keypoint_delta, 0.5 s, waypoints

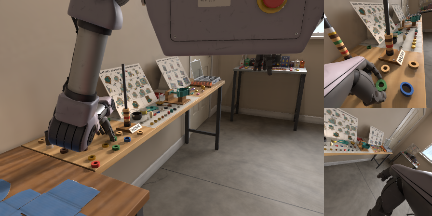R 409 140 934, 0 100 0, 0 0 100, 96, tips 15 -12 123, 26 105 124, 5 106 125, -16 106 122, -40 102 103. L -234 426 945, 37 93 9, 34 -4 -94, 19, tips 15 -22 125, 22 -69 126, 5 -43 74, -11 -40 66, -27 -37 59. Base. Camera 445, -1 30 95, 100 2 0

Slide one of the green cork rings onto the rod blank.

L500504501493502516507500480t501487497i499515497m500500497r500500497l500500497 B500500501
